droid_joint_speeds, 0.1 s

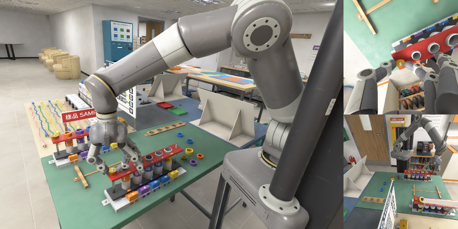R joints -102 39 -43 94 9 71 126, 250 536 942, -1 -4 -100, -11 -99 4, 21, tips 0 -23 176, 30 95 176, 0 21 177, -30 95 176. Torso joints 725. Base. Camera -275 549 1347, 86 -35 -37, -35 -94 8

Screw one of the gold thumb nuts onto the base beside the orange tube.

[0.00, 0.00, 0.00, 0.00, 0.00, 0.00, 0.00, 0.96, 0.000, -0.010, 0.013, 0.000, 0.000, 0.000, 0.000, 0.013, 0.006, 0.000, -0.011, 0.001, 0.000, 0.000, 0.000, 0.00]
